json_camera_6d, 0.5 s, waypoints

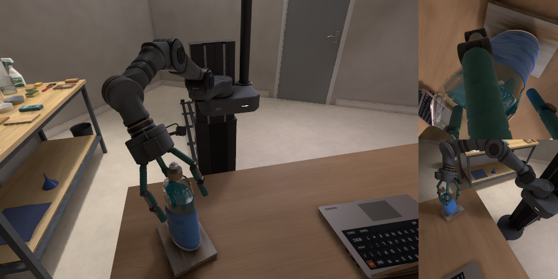R -67 158 557, 44 88 18, -88 38 28, 116. Camera 572, -5 -86 -51
{"arm": {"position": [-0.067, 0.158, 0.557], "rotation": [-0.177, 0.283, -0.943, -0.881, 0.380, 0.280], "gripper": 0.116}}

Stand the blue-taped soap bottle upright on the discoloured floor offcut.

{"arm": {"position": [-0.101, 0.091, 0.544], "rotation": [-0.177, 0.283, -0.943, -0.882, 0.379, 0.280], "gripper": 0.116}}
